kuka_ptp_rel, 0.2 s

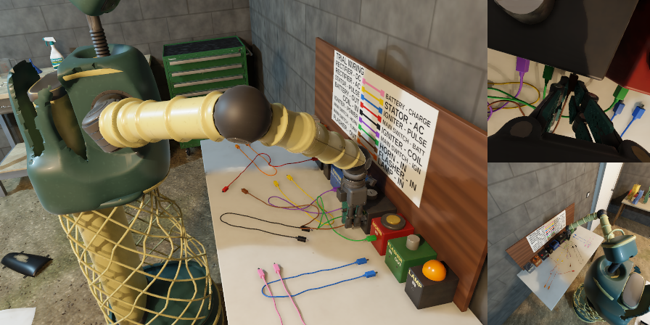R joints 115 46 35 96 -73 -53 34, 767 -380 58, 1 0 -100, 2 -100 0, 13. Torso joints 704. Base. Camera 355 -1246 850, 8 86 -51, 99 -14 -9

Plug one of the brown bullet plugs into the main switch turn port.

PTP_REL {A1 0.13, A2 -0.06, A3 0.00, A4 0.01, A5 0.12, A6 -0.11, A7 -0.02}
GRIP(0.0)
